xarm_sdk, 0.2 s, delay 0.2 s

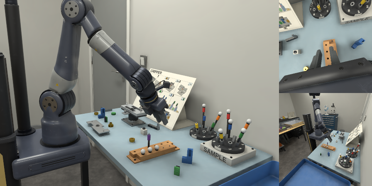R 423 -230 135, 54 6 -84, 13 -99 1, 26. Base. Camera -155 -959 480, 52 82 -24, 85 -53 2
arm.set_servo_cartesian([423.1, -230.3, 135.4, 179.2, -32.8, 7.9])
arm.set_gripper_position(199)
base.move(0.0, 0.0, 0.0)

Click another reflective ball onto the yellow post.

arm.set_servo_cartesian([333.1, -253.6, 104.1, 180.1, -33.7, -1.6])
base.move(0.1, 0.1, 0.0)
